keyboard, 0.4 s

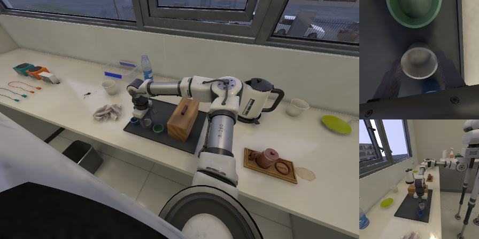R -183 550 461, -1 100 0, -35 0 -94, 50. Base. Camera 599, 0 75 66, 100 0 0

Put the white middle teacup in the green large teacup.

> d1 r21 s1 x10
